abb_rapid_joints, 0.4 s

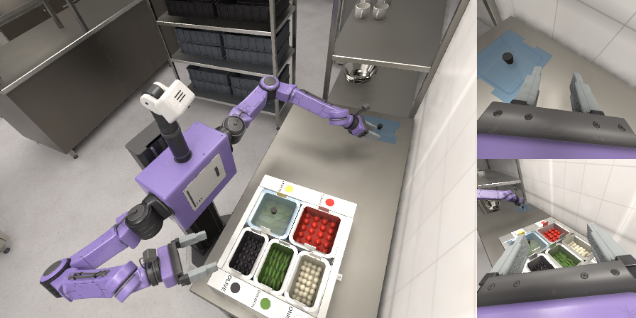R joints 103 112 109 140 -12 -49 142, 364 -213 380, 50 85 -16, 86 -48 19, 94. L joints 63 98 106 96 32 45 51, 530 674 111, 67 48 -56, 58 -81 0, 48. Torso joints 667. Base. Camera 672 -308 1072, -47 43 -77, 79 60 -15
T_ROB_R: MoveAbsJ [102.6,112.5,108.9,140.3,-12.0,-49.0,141.9], vmax, fine, tool0;
T_ROB_R: g_MoveTo 94.0;
T_ROB_L: MoveAbsJ [62.6,97.8,105.8,96.3,32.3,44.9,50.8], vmax, fine, tool0;
T_ROB_L: g_MoveTo 47.7;
Set_torso [667.3];
Set_base [0.0,0.0,0.0];

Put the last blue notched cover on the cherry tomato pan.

T_ROB_L: MoveAbsJ [63.4,92.5,101.7,74.0,47.9,31.0,39.9], vmax, fine, tool0;
